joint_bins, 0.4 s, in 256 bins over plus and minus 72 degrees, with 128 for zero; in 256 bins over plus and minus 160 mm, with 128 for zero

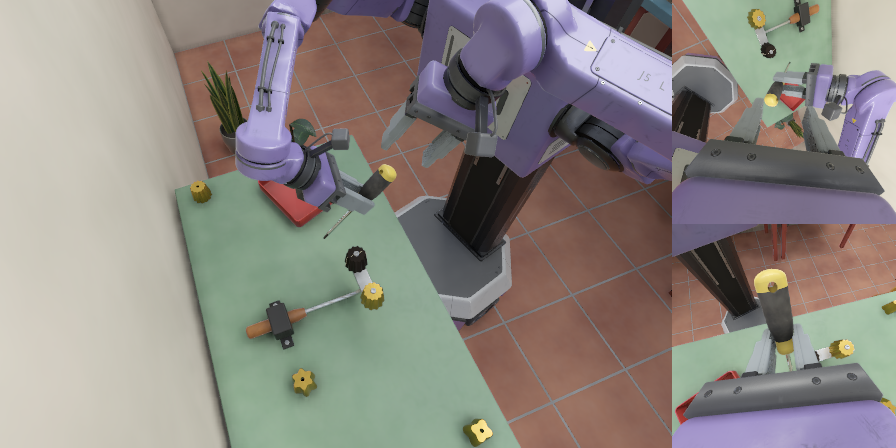R joints 116 8 60 67 24 -107 96, 449 51 206, -61 38 -70, 39 91 16, 27. L joints 146 50 76 114 -25 -95 -43, 411 106 368, 29 -30 -91, 64 -65 42, 56. Torso joints 676. Base. Camera 713 376 823, -27 -43 -86, -81 58 -3

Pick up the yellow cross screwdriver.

129 134 131 132 139 135 147 0 128 128 128 128 128 128 128 152 128 128 128 128
